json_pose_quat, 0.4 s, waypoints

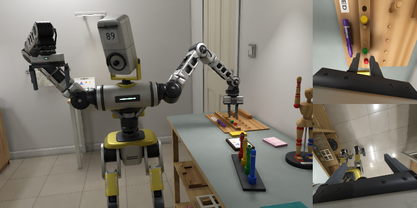R 282 -289 397, 0 0 -100, 0 -100 0, 110. L -125 624 80, 1 0 -100, 26 97 0, 28. Base. Camera 1336 -9 559, -96 11 -24, 13 99 -5
{"right": {"position": [0.282, -0.289, 0.397], "rotation": [0.000, -1.000, 0.001, -0.001], "gripper": 0.110}, "left": {"position": [-0.125, 0.624, 0.080], "rotation": [0.003, 0.130, 0.991, 0.001], "gripper": 0.028}, "base": [0.000, 0.000, 0.000]}

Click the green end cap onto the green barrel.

{"right": {"position": [0.282, -0.289, 0.398]}, "left": {"position": [-0.129, 0.623, 0.074], "rotation": [0.002, 0.131, 0.991, 0.000]}}
